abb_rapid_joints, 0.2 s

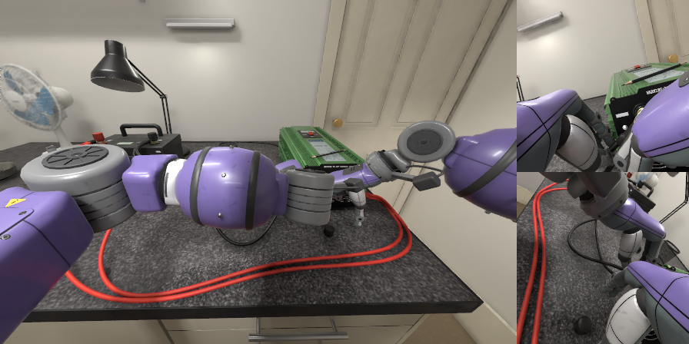R joints 117 61 -74 104 103 -67 -21, 518 -182 60, 0 0 -100, 46 89 0, 92, tips 15 -6 124, 24 100 125, 7 103 125, -10 40 66. L joints 126 10 -94 104 27 -90 117, 591 -101 88, 49 -24 -84, -86 -27 -43, 2, tips 16 -32 125, 24 -52 125, 6 -48 124, -10 -43 56. Torso joints 342. Base. Head 0 29. Camera 201 0 350, 88 0 -48, 0 -100 0
T_ROB_R: MoveAbsJ [117.1,61.1,-74.2,104.2,103.2,-66.7,-21.1], vmax, fine, tool0;
T_ROB_R: g_MoveTo 92.5;
T_ROB_R: Set_thumb [15.3,-5.8,124.2];
T_ROB_R: Set_index [24.0,100.1,125.5];
T_ROB_R: Set_middle [6.7,103.3,125.0];
T_ROB_R: Set_ring [-10.0,40.3,65.9];
T_ROB_L: MoveAbsJ [125.9,10.0,-94.4,103.9,27.0,-90.2,116.9], vmax, fine, tool0;
T_ROB_L: g_MoveTo 2.4;
T_ROB_L: Set_thumb [15.8,-32.2,125.5];
T_ROB_L: Set_index [24.2,-51.6,125.1];
T_ROB_L: Set_middle [5.9,-47.6,124.3];
T_ROB_L: Set_ring [-10.0,-43.1,55.9];
Set_torso [342.5];
Set_base [0.0,0.0,0.0];
Set_head [0.0,28.5];

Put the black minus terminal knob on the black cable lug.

T_ROB_R: MoveAbsJ [116.8,61.3,-74.3,104.5,103.0,-66.4,-21.1], vmax, fine, tool0;
T_ROB_R: g_MoveTo 69.1;
T_ROB_R: Set_thumb [15.3,7.2,124.2];
T_ROB_R: Set_index [24.0,88.1,125.5];
T_ROB_R: Set_middle [6.7,90.3,124.9];
T_ROB_R: Set_ring [-9.9,40.3,66.0];
T_ROB_L: g_MoveTo 0.0;
T_ROB_L: Set_thumb [19.9,-71.9,106.3];
T_ROB_L: Set_index [19.2,-35.1,117.1];
T_ROB_L: Set_middle [4.3,-32.3,115.0];
T_ROB_L: Set_ring [-10.0,-42.7,55.7];
Set_base [-0.1,-0.1,0.0];
